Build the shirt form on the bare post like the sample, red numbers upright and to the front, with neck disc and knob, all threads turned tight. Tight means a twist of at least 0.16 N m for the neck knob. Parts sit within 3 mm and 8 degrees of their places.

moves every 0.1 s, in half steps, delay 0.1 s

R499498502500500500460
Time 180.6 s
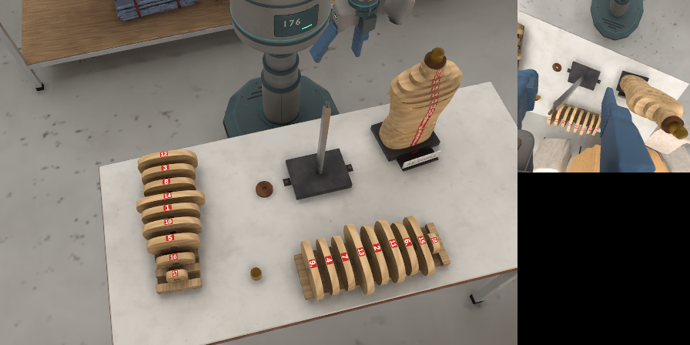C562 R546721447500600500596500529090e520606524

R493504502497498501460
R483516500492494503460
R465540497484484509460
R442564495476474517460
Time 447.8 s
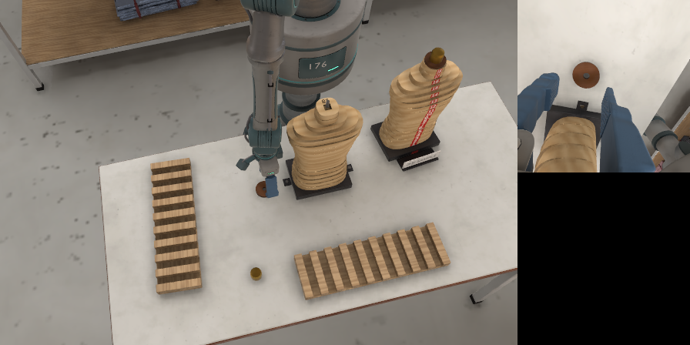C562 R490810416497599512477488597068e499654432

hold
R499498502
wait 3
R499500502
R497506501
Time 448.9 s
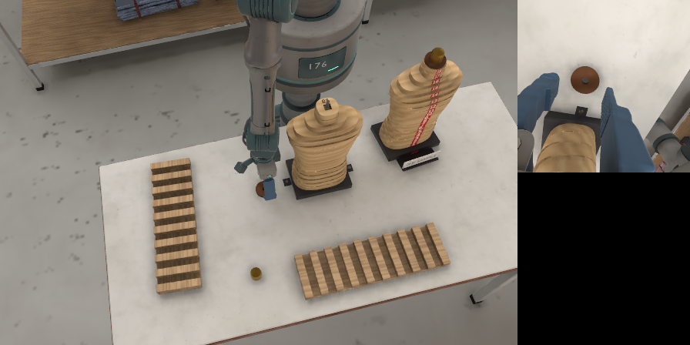C562 R488814415497599512477488597068e497658430

R497524497
R500520496
R501514498
R501506498
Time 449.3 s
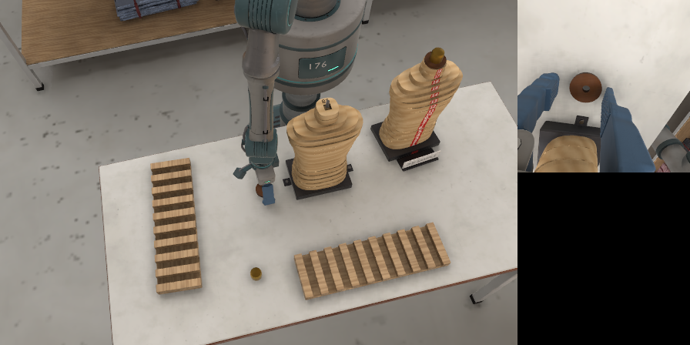C562 R487819414497599512477487597068e497663429

hold
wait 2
R501500503
R502506501
R502508501
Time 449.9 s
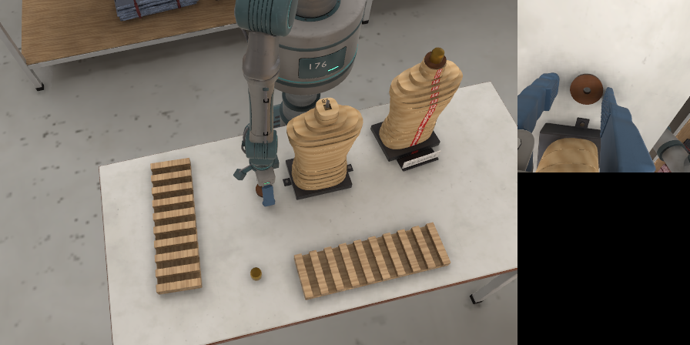C562 R487820414497599512477488597068e497664428

R502510501
R501508503
R501496503
hold
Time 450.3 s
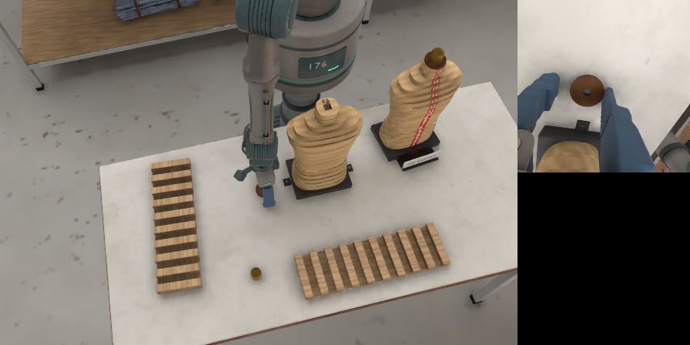C562 R487821414497599511477489597068e496665428

hold
hold
hold
hold
R501498503500500500460
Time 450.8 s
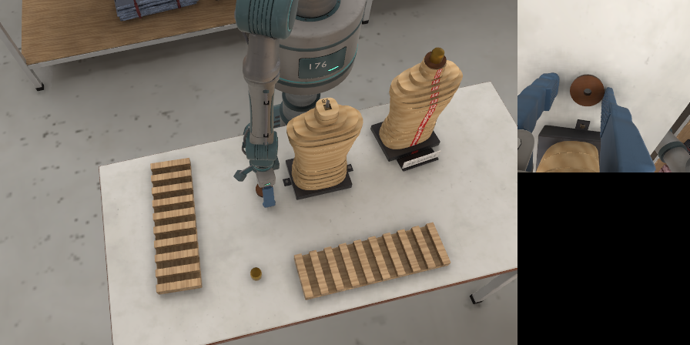C562 R487821414497599512477488597068e497665428

R501498503500500500460
R501498503500500500460
hold
R500500506502500501460
R500500504500500500490
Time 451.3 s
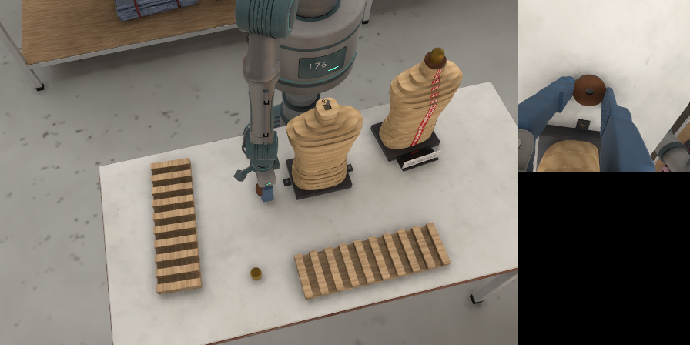C562 R487821414497599512477488597047e497664428

R501500503500500500490
R501498503500500500490
hold
hold
hold
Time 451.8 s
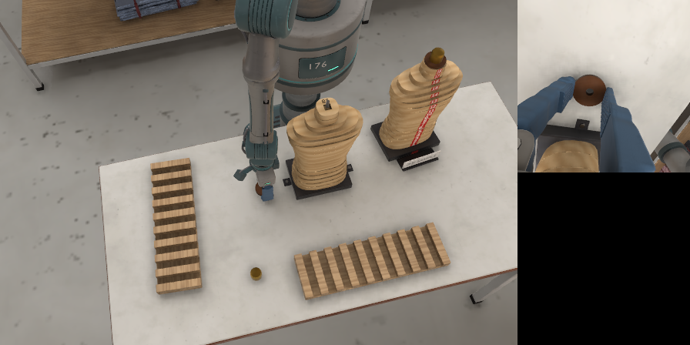C562 R487821414497599511477488597046e497664428

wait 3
R499494502
R499484502
R501466503
R501446503
R502428501
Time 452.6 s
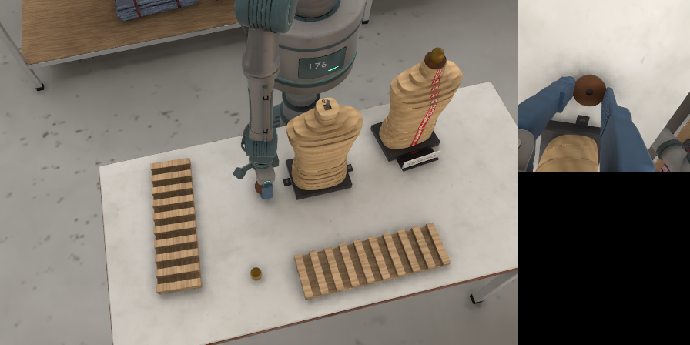C562 R487815414497599511477489597046e497659430

R500416500
R498404499502502501500
R496392499503502499500
R496380499503502499500
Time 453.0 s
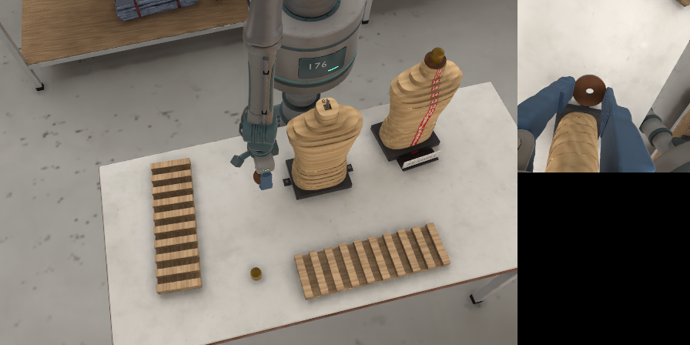C562 R487796413497599512478488597046e500643439

R501370498501502498500
R508364501501504496500
R518364503501504496500
R528366506501504496500
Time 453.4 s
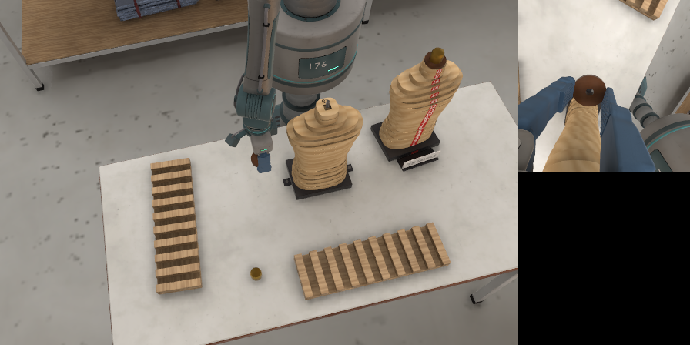C562 R488768413499599511480489597046e505624454

R539368511
R551372513500502496500
R563378516
R576386521
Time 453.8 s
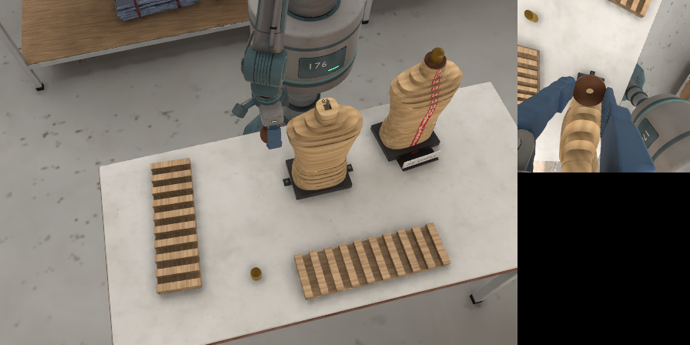C562 R498742415501599511481490598046e514610473

R587396525501500498500
R598410530500498500500
R609428534
R616452539502496501500
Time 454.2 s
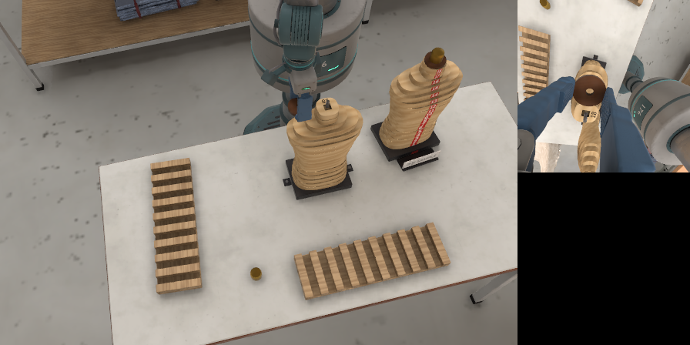C562 R517724421500599510480490598046e523602490

R616480539503494503500
R598504534503494503500
R568520524
R535520516503500499500
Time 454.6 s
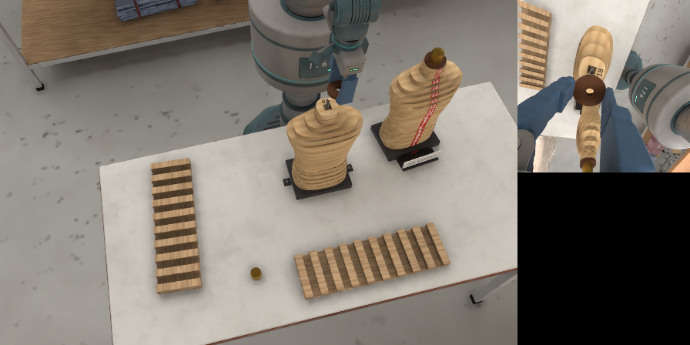C562 R537723427497599511477488597046e529601494

R512512507
hold
hold
hold
R494498500
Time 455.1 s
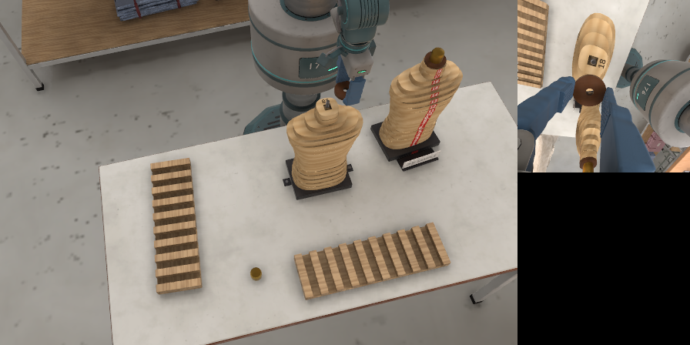C562 R538725428497599512477488597046e529601493

R484498496
R471500491
R459502488
R461504489
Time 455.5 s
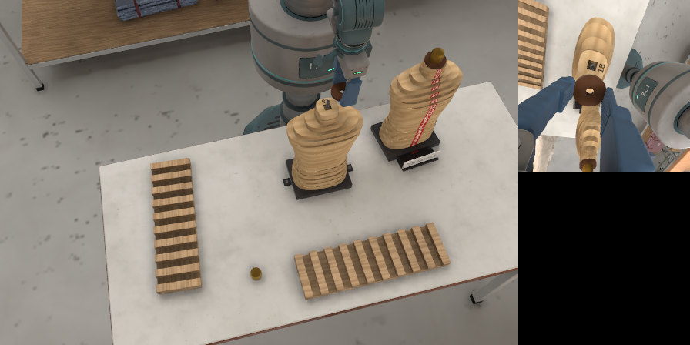C562 R534725426498599512477488597046e528602492

R469504492
R483504495
R494504500
R499504502
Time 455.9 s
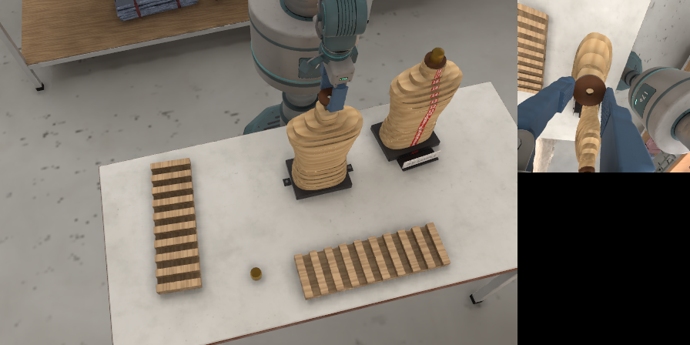C562 R529726424497599512477487597046e527602490

hold
hold
hold
R501500503
R499506502
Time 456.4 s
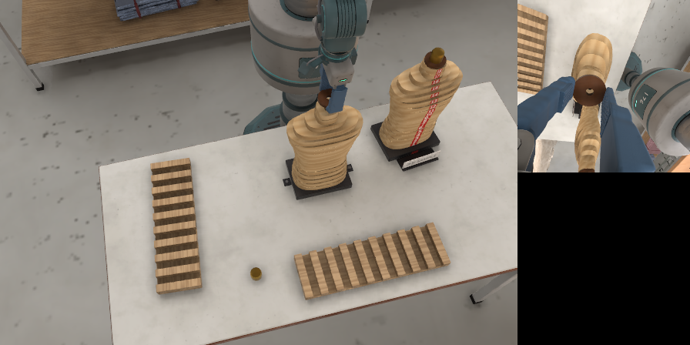C562 R529727424497599512477488597046e527602489

R499510502
R499510502
R501508503
R501508503
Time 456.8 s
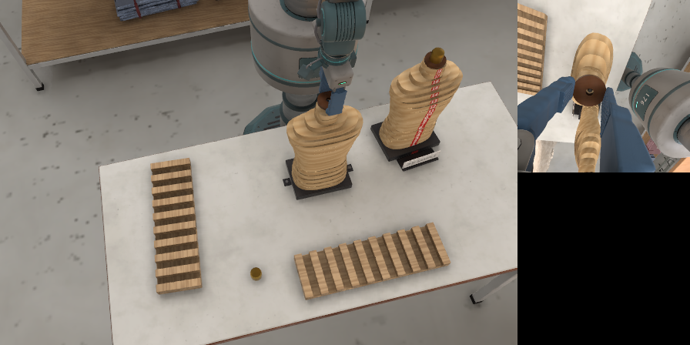C562 R529730424497599512477487597046e527603488

R501510503
R499510502
R499510502
R499510502
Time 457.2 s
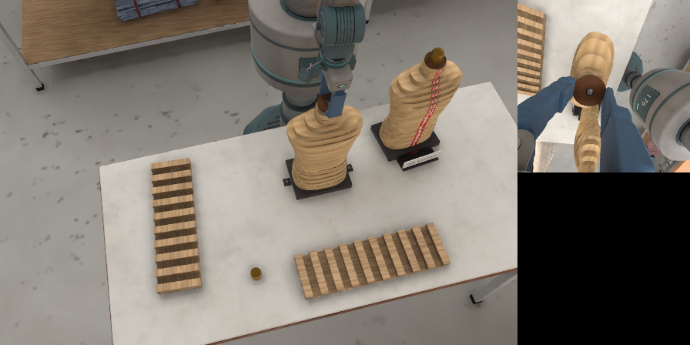C562 R529732424497599512477487597046e527603486

R501510503
R501510503
hold
R501498503
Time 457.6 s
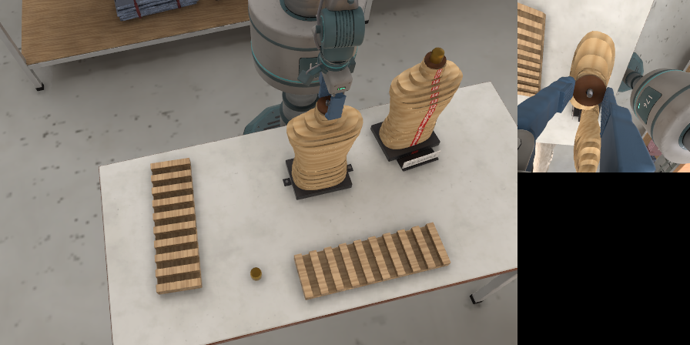C562 R529734424497599511478488597046e527604485

hold
hold
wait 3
R499498504500500500513
hold
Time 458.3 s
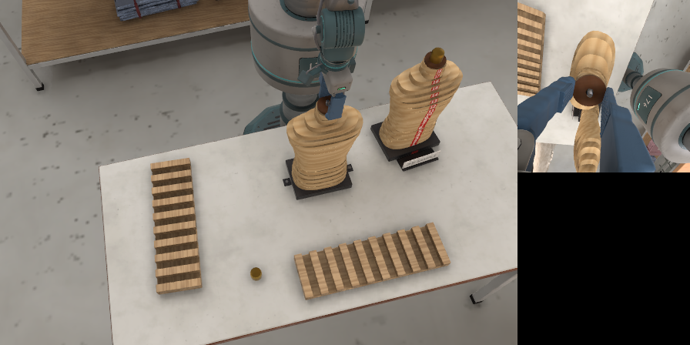C562 R529734424497599512477488597046e527604485

hold
hold
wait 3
R500498504
hold
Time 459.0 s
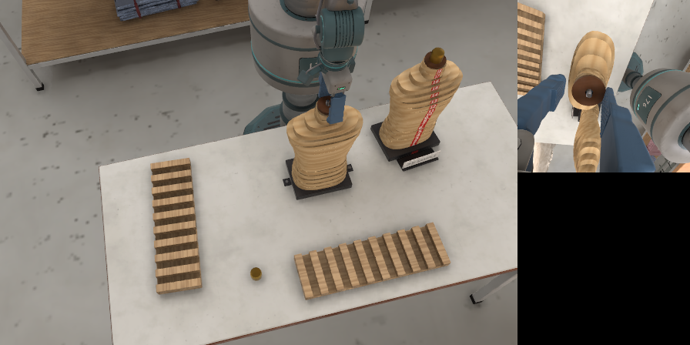C562 R529734425497599512477488597060e527604485

R500496506
R500494506
R499488504
R499478502
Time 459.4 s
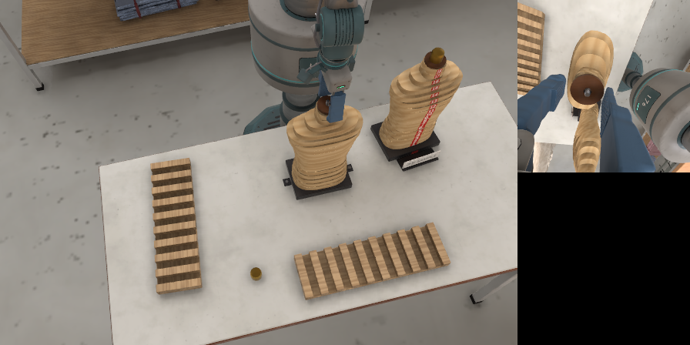C562 R528733425497599512477488597060e527603486

R498464499
R493454491
R476456469
R457474445
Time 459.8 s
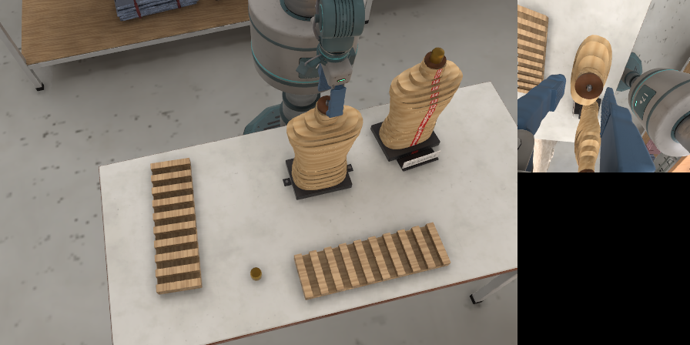C562 R526725422497599512478488597060e526602489

R443510420503498499500
R438544407
R440570406
R444582412498500499500
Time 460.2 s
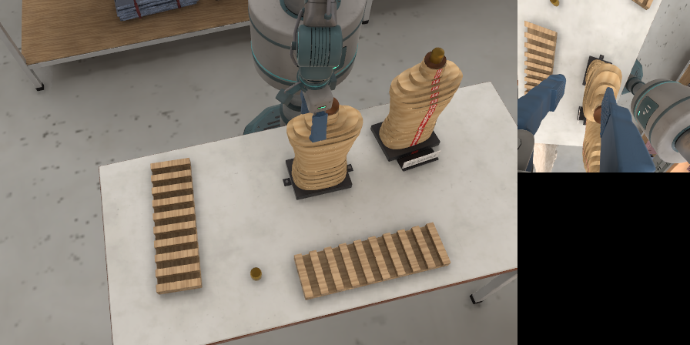C562 R514732404498599514477486596060e522610471

R451592416
R457596419496500500500
R458600419494500500500
R461602423494500500500
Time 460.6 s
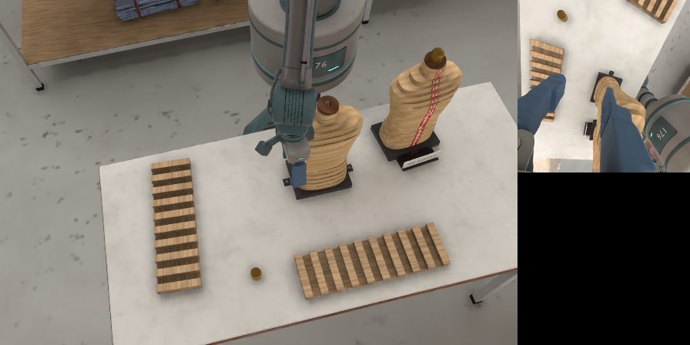C562 R504752387499599513477487596060e515626450

R461604425492500499500
R463606425491500501500
R463606425491500501500
R464608426491500501500
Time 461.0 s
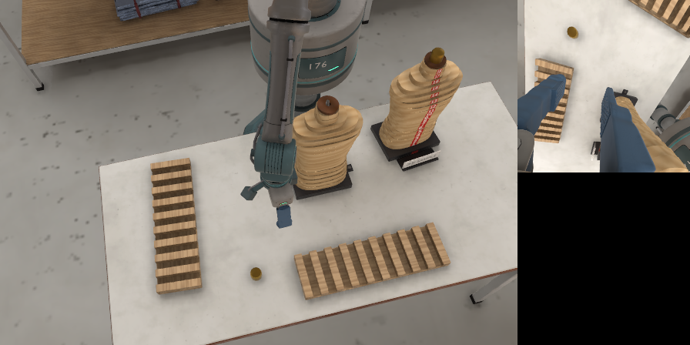C562 R496774371500600510477490597060e509646434

R464608426489500500500
R464606426489500500500
R465602430489500502500
R470590439489500502500
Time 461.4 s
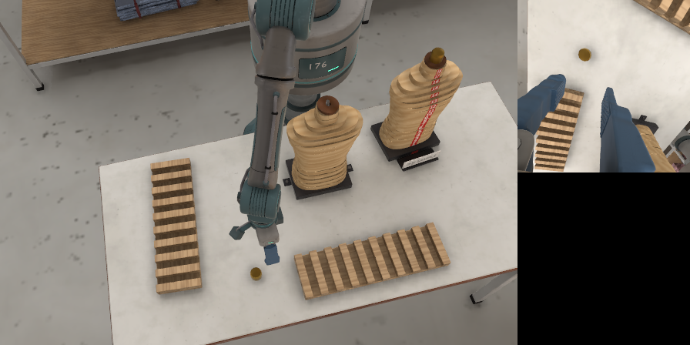C562 R488796355500600505477495597060e504670424

R481566456489500500500
R489538472491500501500
R496514488
hold
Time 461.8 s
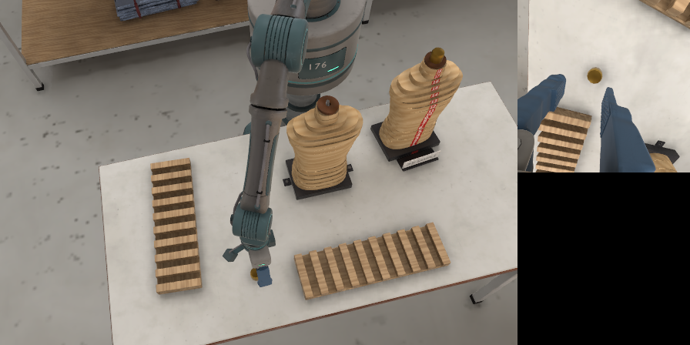C562 R484806348500600500477500597060e502682422

hold
R501498503
hold
hold
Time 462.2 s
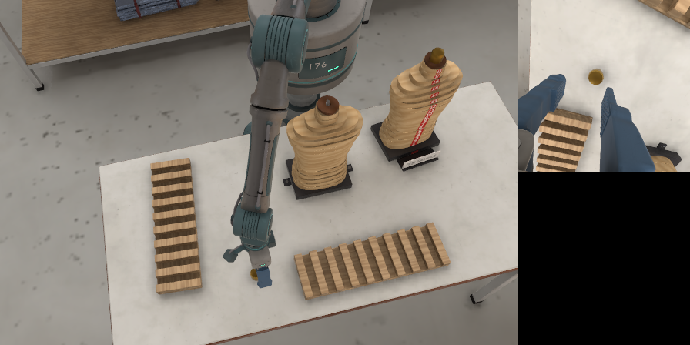C562 R484806348500600500477500597060e502682422

R499502502
R496506500
R491516501
R489520500
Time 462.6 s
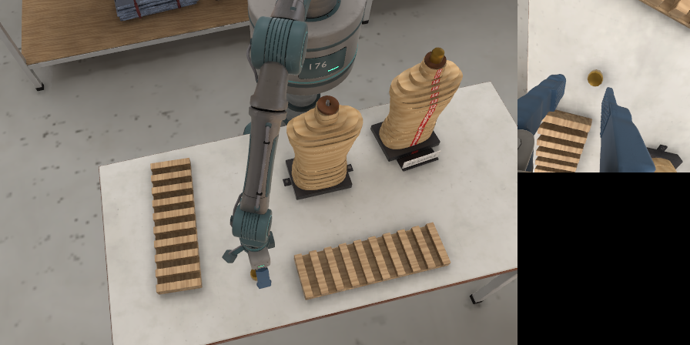C562 R483808348500600500477500597060e502685421

R490528498
R493532497
R497538497
R501536498
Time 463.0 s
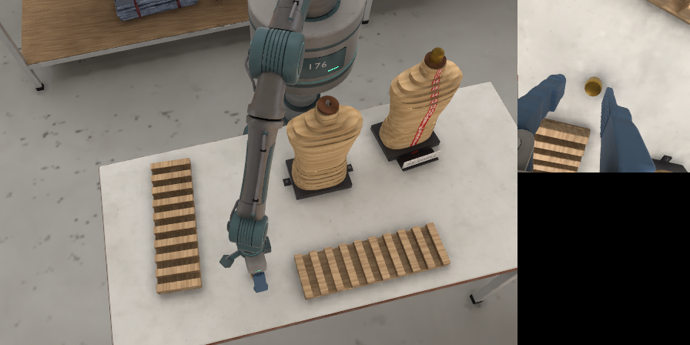C562 R481815347500600500477500597060e501693421

R502528501
R502516501
hold
hold
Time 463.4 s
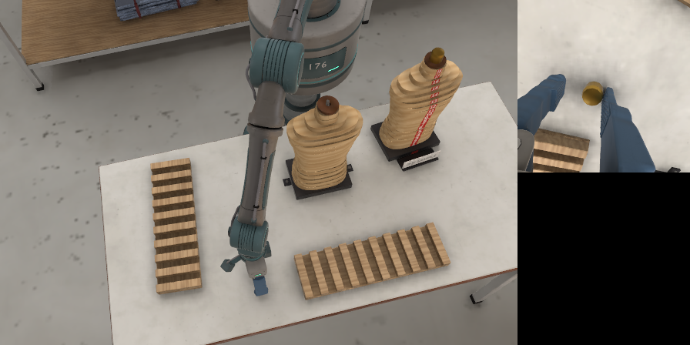C562 R482820347500600500477500597060e501697420

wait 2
R501496503500500500460
R501496503500500500460
R501498503500500500460
R501498503500500500460
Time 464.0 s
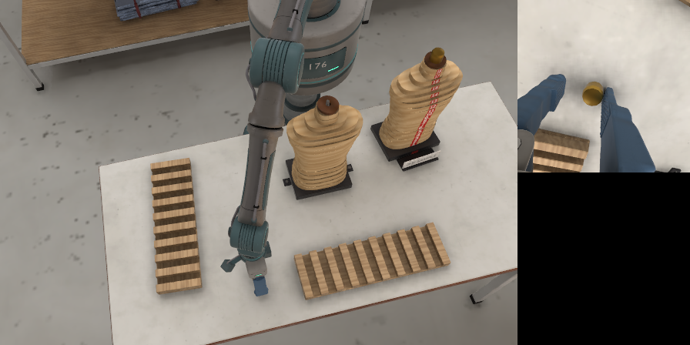C562 R482820347500600500477500597048e501698420

R501496503500500500464
hold
hold
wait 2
R502496501
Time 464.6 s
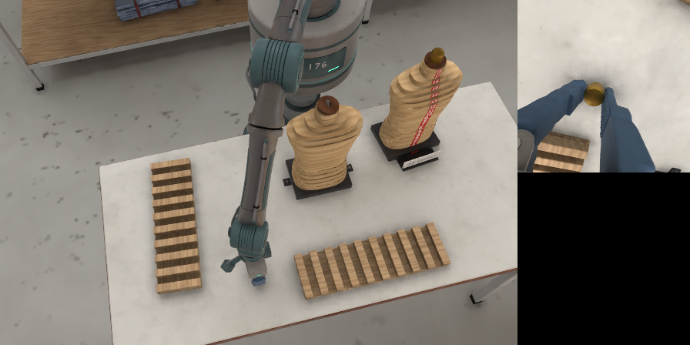C562 R482820347500600500477500597030e501698420

hold
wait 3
R501494503
R501484503
R501468503
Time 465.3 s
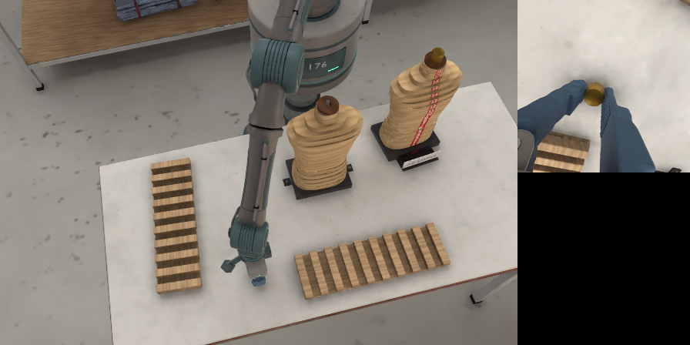C562 R482820347500600500477500597030e501697420

R501444503
R501426503
R504414506
R511410517503498499500
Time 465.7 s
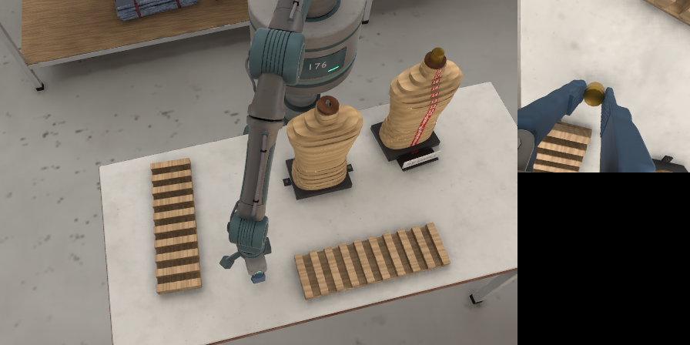C562 R482809347500600500477500597030e501685421

R521402534504494500500
R534396552505490498500
R544390564507488498500
R548390575508488497500
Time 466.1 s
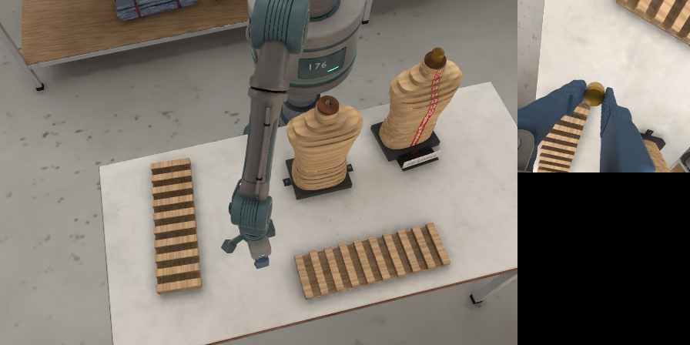C562 R487789354501600502472499596030e505662427

R549390577507488498500
R551392578507488498500
R553392579505486498500
R552394581505486498500
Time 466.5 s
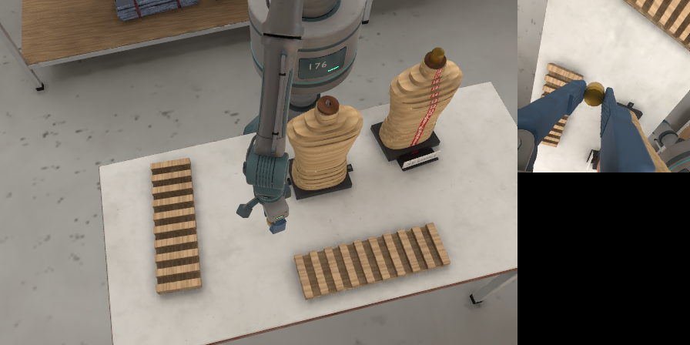C562 R497767369501600505464496593030e511638439

R552394582503486497500
R553398583503488499500
R555400586501486498500
R556402588501486498500
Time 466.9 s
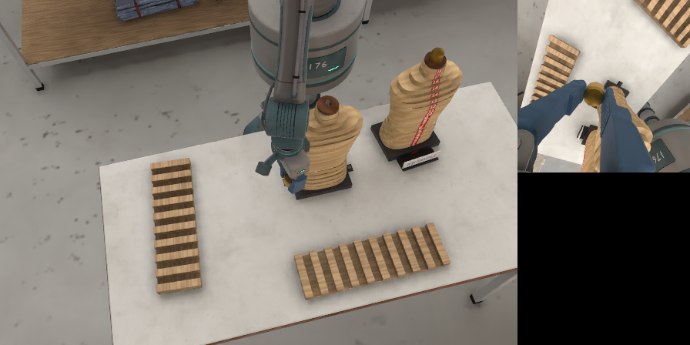C562 R508746386501600506455495589030e518619457

R557406591501486498500
R558412593500484500500
R560420599498482499500
R561432601496482499500
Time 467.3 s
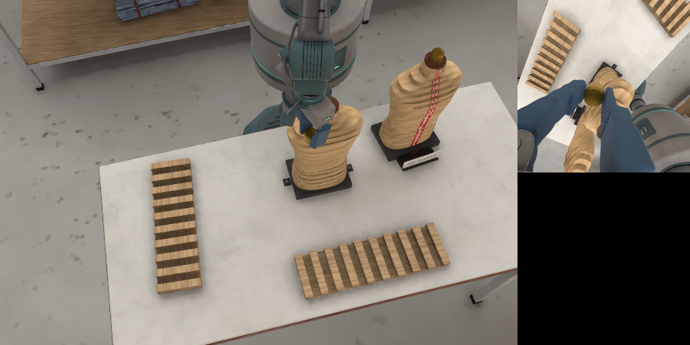C562 R519728404501600504446497584030e524605481

R562458606496478500500
R555486596496478500500
R538510568497482501500
R520518538498488499500
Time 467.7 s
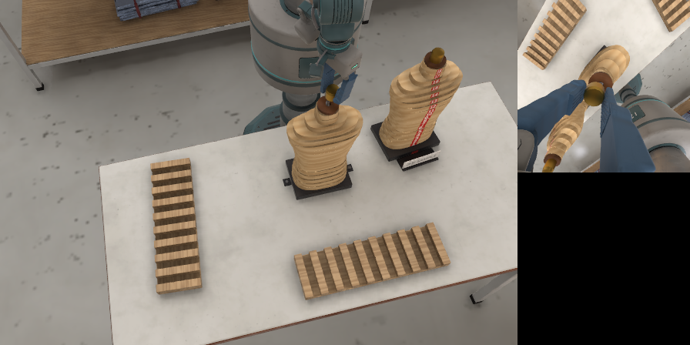C562 R531722424500600500434500575030e527600500

R508514514
R502502505
hold
hold
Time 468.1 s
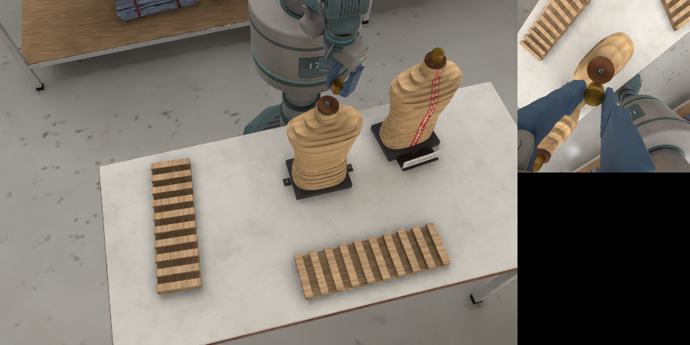C562 R533724427500600500431500573030e527599500

R496498499
R490498492
R482500485
R477500482
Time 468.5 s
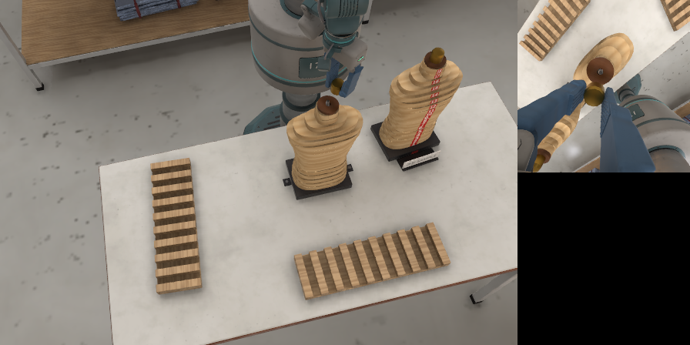C562 R531724425500600500431500573030e527600498

R477502482
R482502486
R490504492
R496504499
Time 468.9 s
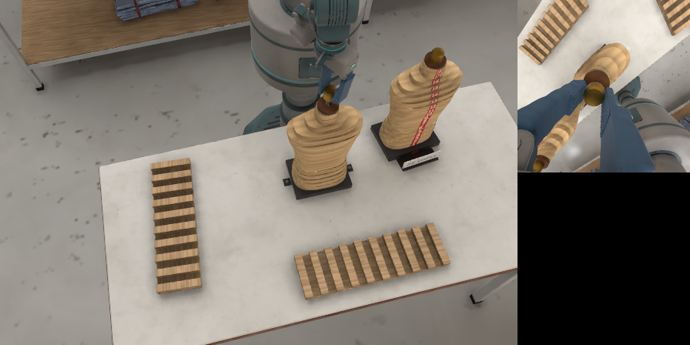C562 R527725422500600500432500573030e526601495

R499502502
R501500503
hold
hold
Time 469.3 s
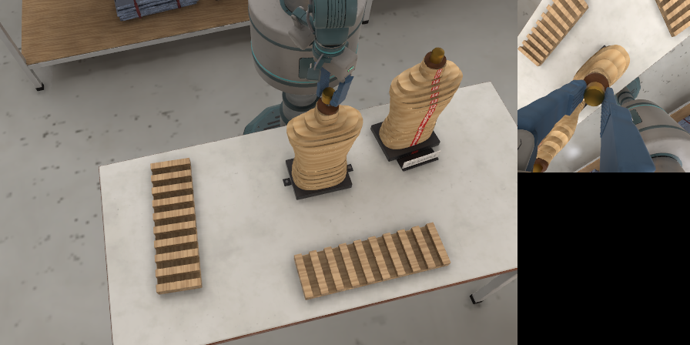C562 R527726422500600500431500573030e526601494

hold
R499500502
R499504502
R499508502
R501508503
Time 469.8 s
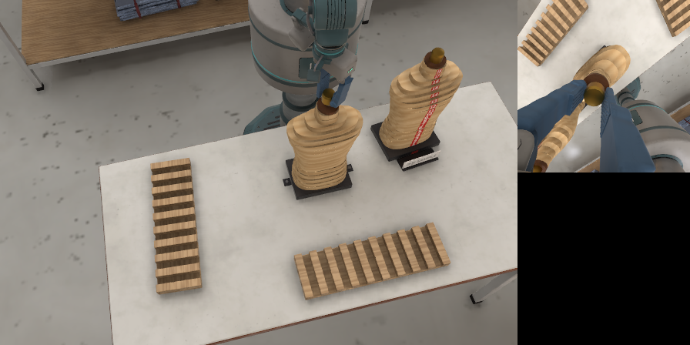C562 R527728421500600500431500573030e526601493

R501508503
R501510503
R501510503
R501510503
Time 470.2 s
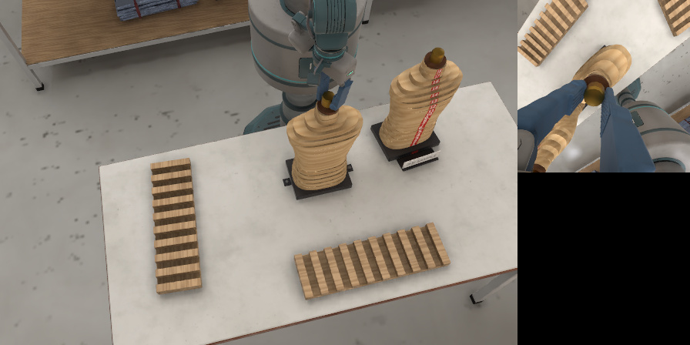C562 R527730421500600500432500573030e526601492

R501496503
hold
hold
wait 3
R502496505502518501500
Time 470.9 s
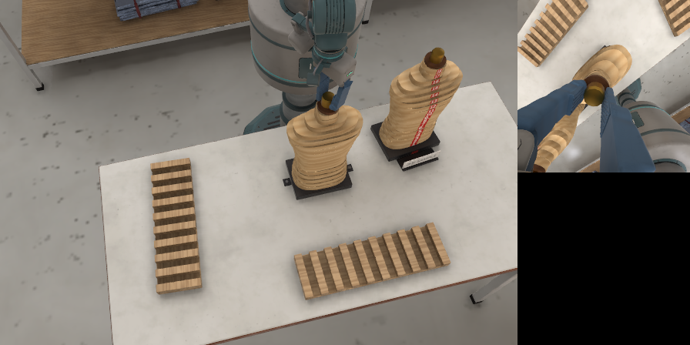C562 R527730421500600499432501573029e526601492

R504496506502540501500
R508496507501566503500
R510496508501584503500
R512496507502600501500
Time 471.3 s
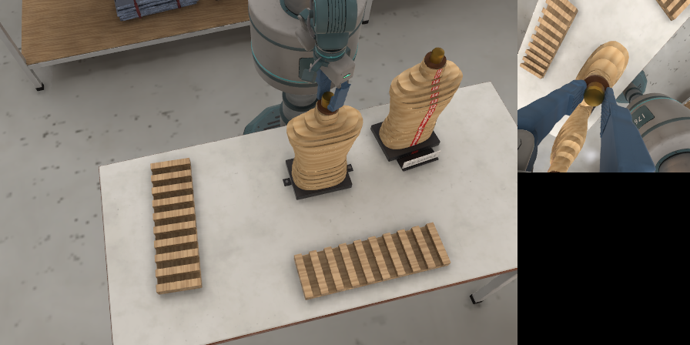C562 R528730422499600499460500592030e526601493

R515496506501612498500
R516496504501616498500
R514496501501618498500
R513498499500618500500
